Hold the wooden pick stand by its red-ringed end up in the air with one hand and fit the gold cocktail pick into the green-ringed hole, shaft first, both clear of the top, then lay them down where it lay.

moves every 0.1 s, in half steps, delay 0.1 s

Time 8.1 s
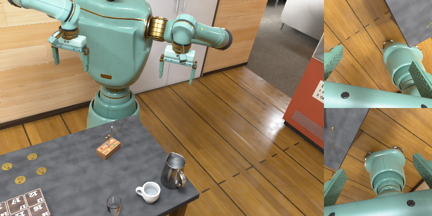C537 R424654502500600500402500520110e366605545 L527654499500600499402500520110e574627547

hold
R500504500 L500504500
R500518500e498512496 L500516500e502512499
R499534498e497526493 L499532498e501524497
R499546498502500499500e493538488 L498546496502500499500e503536497
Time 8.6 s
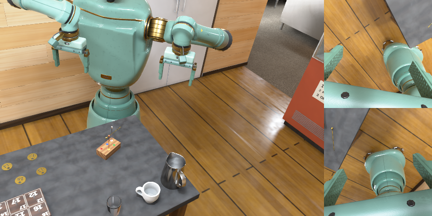C537 R424657502500600500402500520110e366606545 L527656499500600500402500521110e574628547

R499550498e492542486 L499552498e504538498
R498546501e490542487 L500546500e504536500
R499544503e492542486 L501542502e504536500
R500544500e491542484 L499544503e503536501
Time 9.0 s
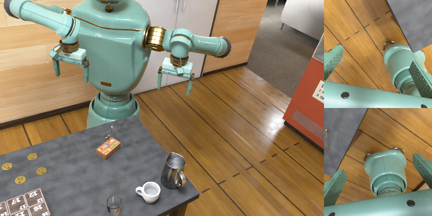C537 R424668502501600500402501520110e364615542 L527667498500600500402500521110e575636546

R500542500e491542484 L500544500e503534501
R499540503e492540486 L500540500e503532501
R500538504e492540486 L499540503e503534501
R500532504e492538486 L499540498502500499500e501540493
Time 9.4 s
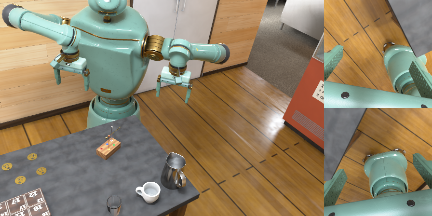C537 R424678502501600500402501520110e362625539 L527677498500600500402500521110e576644546

R500522504e494530490 L500532494e499538487
R502506504498500501500 L498516496
hold
hold
